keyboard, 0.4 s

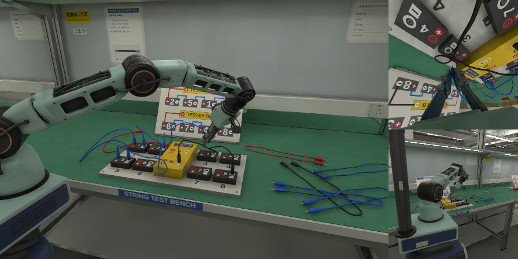R 51 421 944, -40 82 41, -71 0 -70, 12. Base. Camera 1357, 0 37 93, 100 1 0

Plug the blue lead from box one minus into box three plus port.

> a6 r4 s23 x12
